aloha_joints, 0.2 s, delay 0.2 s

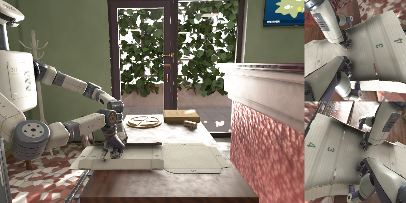R joints 52 18 -70 84 54 -79 -6, 500 -23 832, -17 -37 -91, 39 83 -41, 33, tips 17 11 109, 16 74 107, 6 44 73, -10 41 65, -22 39 59. L joints 59 37 -80 92 67 -68 -11, 503 145 833, -15 36 -92, -39 83 40, 31, tips 16 -16 107, 16 -80 107, 6 -44 74, -10 -40 66, -21 -39 60. Torso joints 750. Base. Camera 718 -921 1282, -1 98 -18, 100 1 -1
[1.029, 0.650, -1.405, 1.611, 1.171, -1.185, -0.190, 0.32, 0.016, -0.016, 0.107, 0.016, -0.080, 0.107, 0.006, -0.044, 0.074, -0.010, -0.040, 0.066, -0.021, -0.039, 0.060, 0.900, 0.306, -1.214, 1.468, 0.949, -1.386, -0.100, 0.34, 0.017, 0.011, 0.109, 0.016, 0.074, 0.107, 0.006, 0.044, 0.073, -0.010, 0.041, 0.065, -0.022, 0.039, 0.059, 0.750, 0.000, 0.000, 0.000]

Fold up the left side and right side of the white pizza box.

[1.051, 0.744, -1.332, 1.633, 1.227, -1.144, -0.278, 0.29, 0.016, -0.017, 0.104, 0.016, -0.079, 0.108, 0.006, -0.044, 0.075, -0.010, -0.040, 0.065, -0.021, -0.039, 0.059, 0.888, 0.354, -1.214, 1.520, 0.960, -1.405, -0.096, 0.28, 0.016, 0.018, 0.107, 0.016, 0.075, 0.107, 0.006, 0.044, 0.073, -0.010, 0.041, 0.065, -0.021, 0.040, 0.059, 0.749, 0.000, 0.000, 0.000]
